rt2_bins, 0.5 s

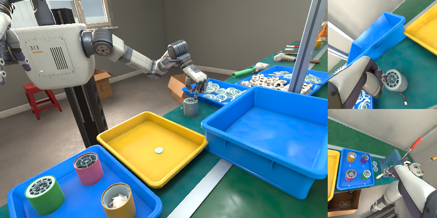R 514 77 310, 0 0 -100, 100 0 0, 96, tips 15 -12 123, 21 106 124, 4 106 125, -13 107 122, -28 104 102. L 303 607 78, 1 1 -100, -81 -59 -2, 0, tips 21 -44 80, 18 -46 124, 7 -43 75, -10 -40 66, -22 -38 60. Base. Camera 983 382 398, -88 10 -46, 15 99 -8

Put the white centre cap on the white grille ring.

0 128 128 128 128 128 128 0 128 128 128 128 128 128 128 128 128 128 128 128 128 128 128 137 119 153 128 128 128 255 128 128 128 128 130 128 128 128 128 128 128 128 128 128 128 128 128 128
